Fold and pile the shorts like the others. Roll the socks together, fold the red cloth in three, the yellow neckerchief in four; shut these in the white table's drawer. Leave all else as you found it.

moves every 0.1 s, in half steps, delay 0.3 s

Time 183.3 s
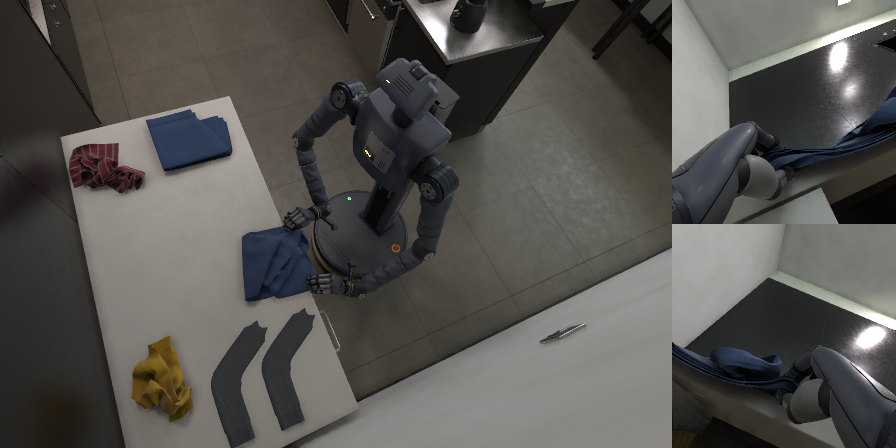C564 R499865412427509432491400497000t515546621i516561625m504557625r487554622l473556609e508843506 L520865360400508496508600503000t517456622i521441626m504442625r487445622l473446609e629846390

R491444498501500496500 L492442497501500496500
R488436496502500494500e469480517 L491436495502500494500
R484432495503500492500e466478514 L486434495503500492500
R482434494503500492500 L482434494503500492500
R478434493503500492500 L478434493503500492500
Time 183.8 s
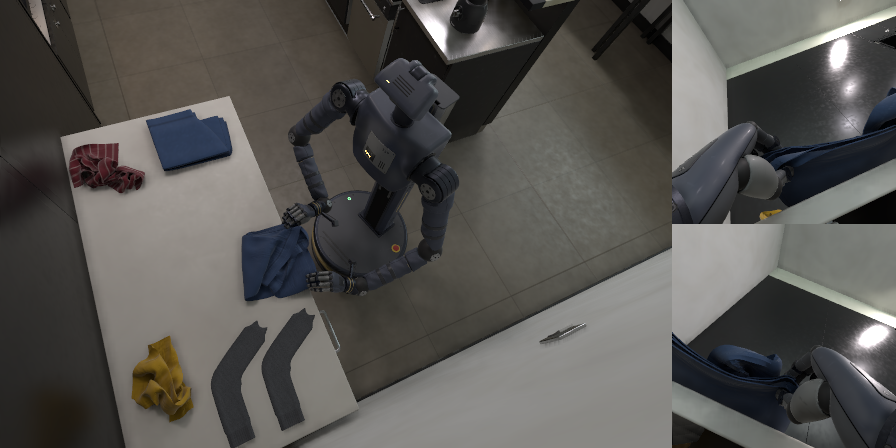C564 R497852411427512433488401495000t515546621i516561625m504557625r487554622l473556609e502839511 L518852359401512496512599505000t517456622i521441626m504442625r487447622l473446609e636845389

R475436493503500492500 L475434490503500492500
R472436491502500491500 L472436491505500491500
R470436490503500490500 L470436490505500491500
R469436491505500491500e470474502 L467436490505500491500
R467436490505500491500 L467436490503500490500
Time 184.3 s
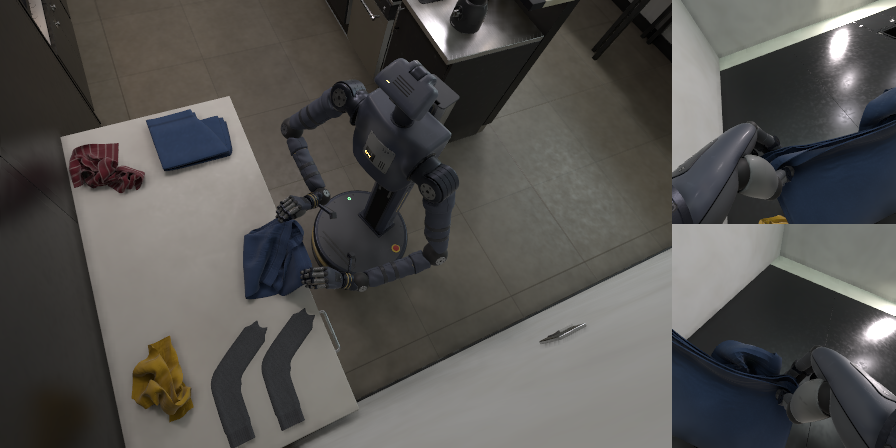C564 R491837409428519433481402492000t515546621i516561625m504557625r487554622l473556609e496834514 L513837358402519497519598508000t517456622i521441626m504442625r487447622l473446609e638842384

R467436490502500491500 L467436490503500490500
R469438491502500491500 L470438490503498492500
R469436491503500492500 L470438490503498492500
R469436491503500492500e473472492 L469438491503500492500
R469438491503500492500i503475490e471470488 L467436490503500492500
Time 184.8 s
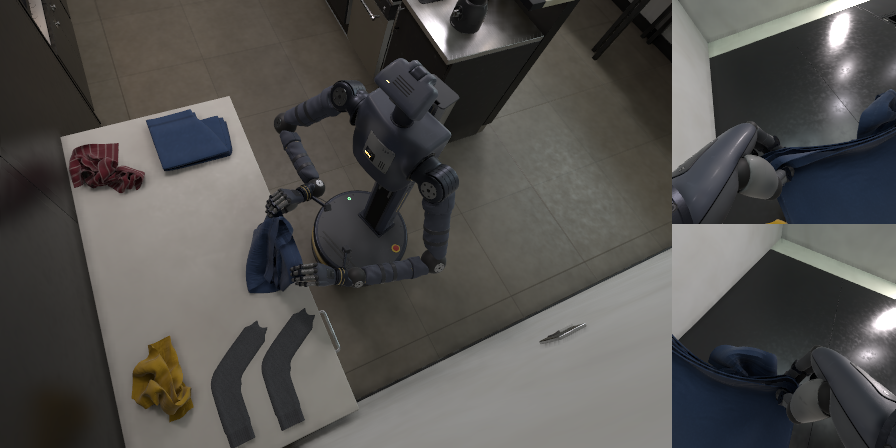C564 R483820406430528434472405489000t515546621i516561625m504557625r487554622l473556609e489828514 L504820355404528498528595511000t517456622i521441626m504442625r487447622l473446609e634838375

R467440490503500492500e474472488 L469438488503500492500
R467440490503500492500t505532480e476472489 L467438490503500492500
R466438492502500491500m500489495r500499500l500499500e475470486 L467438490503500492500
R466438492502500491500m500488495e475468486 L467440490503500492500
R465438490503500492500r500498500 L467440490502500491500
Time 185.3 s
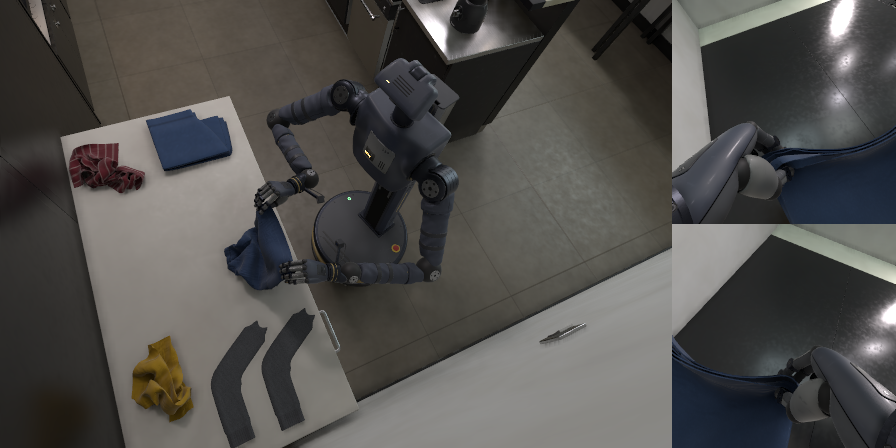C564 R473803403433536435465408485000t517547621i526558625m504557625r487554622l473556609e481820512 L495803352407536499535592515000t517456622i521441626m504442625r487447622l473446609e624830362

R466438492502500494500l500499500 L467438490503500492500
R469438491502500494500t504531481 L469438491502500494500
R470438492502500494500 L469438491501500496500
R470438492i493477489e477460484 L470438492501500496500
R472438494501500498500m502488494 L472438494502500497500
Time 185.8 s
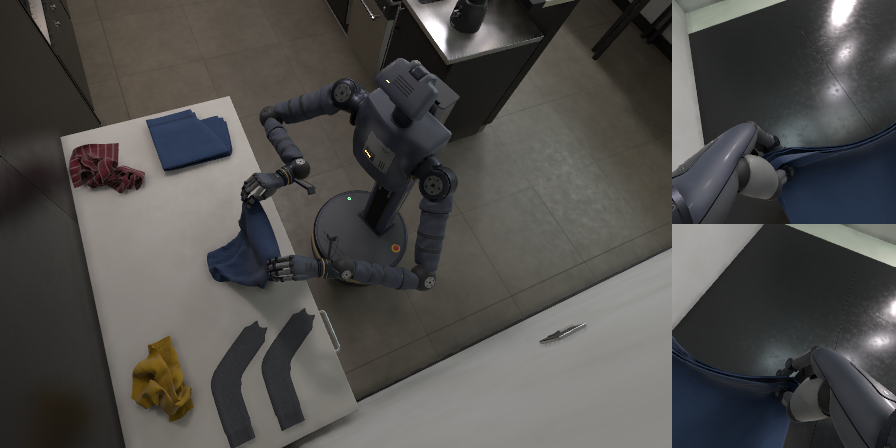C564 R465789401435542436459410483000t517548620i526558625m503556625r487552622l473554609e476813509 L486788349409542500541589517000t517456622i521441626m504442624r487447622l473446609e615821353

R472436496501500498500i494476489 L474436495
R474436498501500498500t505530480i495475489 L475434496501500498500
R475434496501500498500 L475436496
R475434496500500497500i497474488e485460483 L475436496500500497500
R475434496e485458486 L476436494
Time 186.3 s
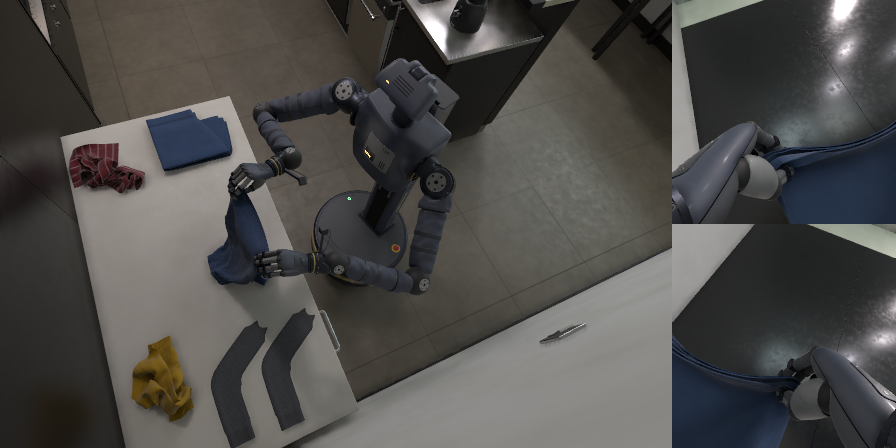C564 R457772399437545437456412482000t515549621i522560626m504556625r487552622l473554609e471804505 L479772348410545500544588518000t517456622i521441626m504442624r487447622l473446609e605808346

R476434499e488460486 L476434494501500498500
R478434499501500498500e488460486 L477434497
R478434499e489460484 L478432499
R478434499e491462485 L480434497500498500500
R483442499e493468490 L483442499
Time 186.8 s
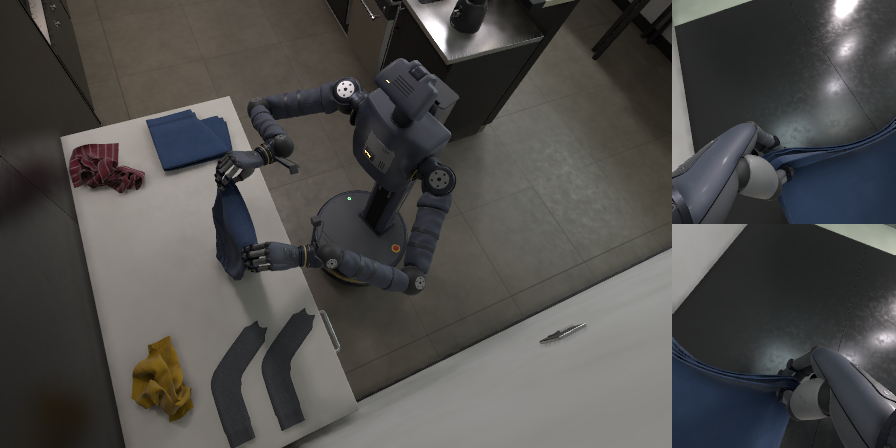C564 R450755398438546437455413481000t516549621i524560626m505557625r487552622l473554609e467794501 L472755346411546501546587519000t517456622i521441626m504442624r487447622l473446609e596794342

R484452501 L487452500
R490464500 L490464500
R494474501 L493474500500500500500
R497486500 L497486500
hold
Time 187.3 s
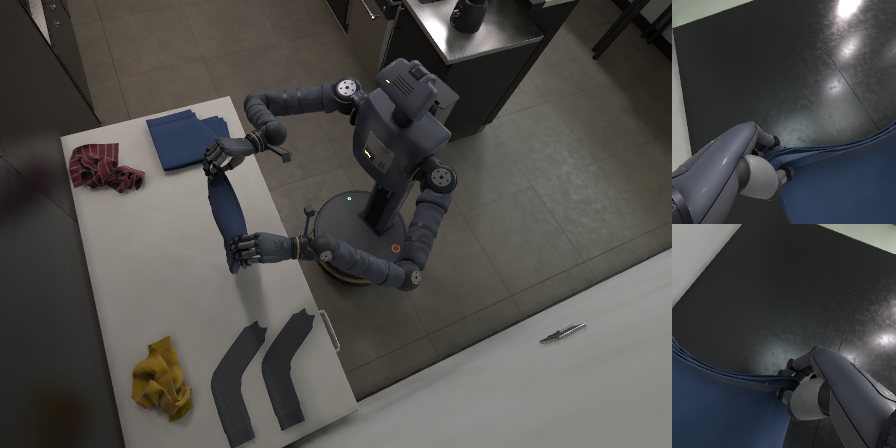C564 R445740398438547437454413481000t516549621i524560626m505557625r487552622l473554609e465784497 L467740346411547500546587519000t517456622i521441626m504442624r487447622l473446609e589782342

hold
hold
hold
R502498501
hold
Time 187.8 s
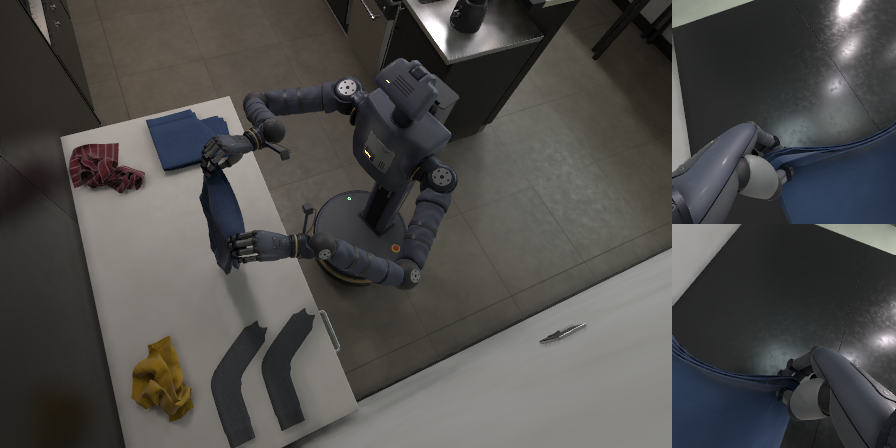C564 R444738398438547437454413481000t516549621i524560626m505557625r487552622l473554609e464782496 L466738346412547501546587519000t517456622i521441626m504442624r487447622l473446609e587779342

hold
hold
hold
hold
hold
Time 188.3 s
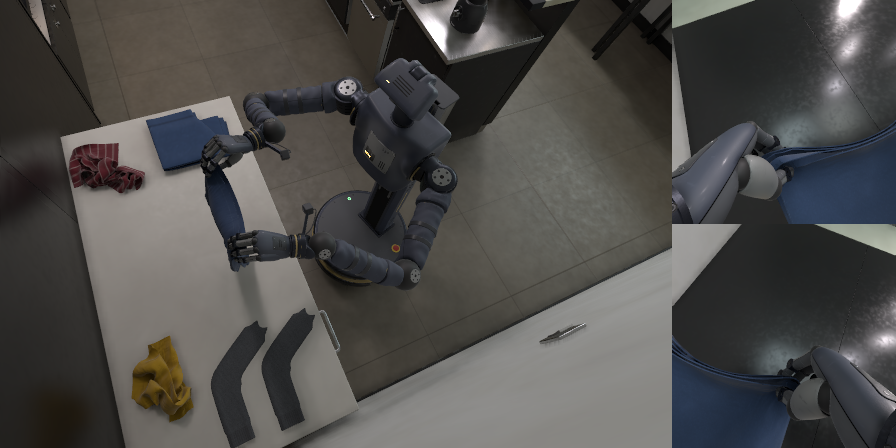C564 R444738398438547437454413481000t516549621i524560626m505557625r487552622l473554609e464782496 L466738346412547501546587519000t517456622i521441626m504442624r487447622l473446609e587779342

hold
hold
hold
hold
hold
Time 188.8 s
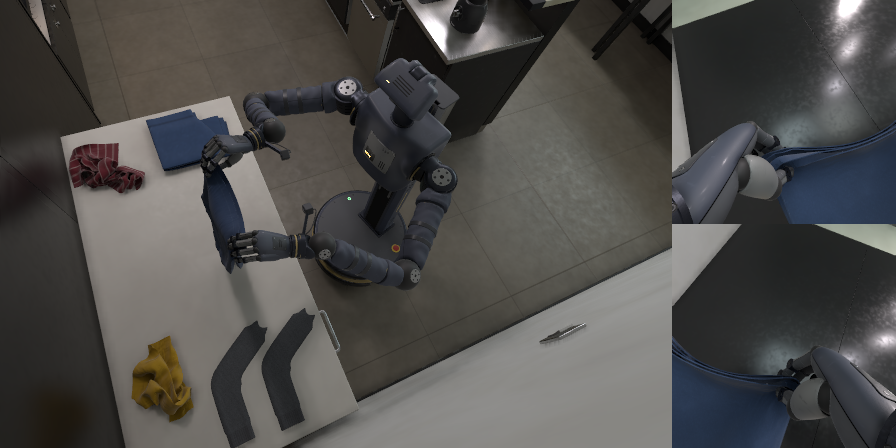C564 R444738398438547437454413481000t516549621i524560626m505557625r487552622l473554609e464782496 L466738346412547501546587519000t517456622i521441626m504442624r487447622l473446609e587779342

hold
hold
hold
hold
hold
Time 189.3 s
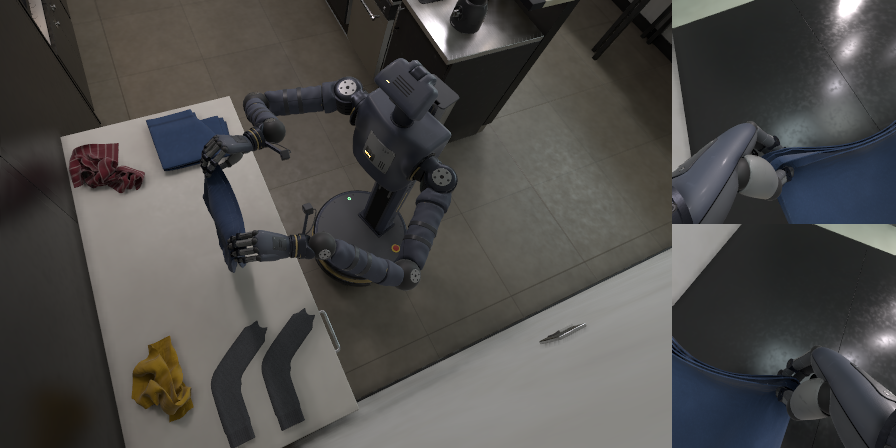C564 R444738398438547437454413481000t516549621i524560626m505557625r487552622l473554609e464782496 L466738346412547501546587519000t517456622i521441626m504442624r487447622l473446609e587779342

hold
hold
hold
hold
hold
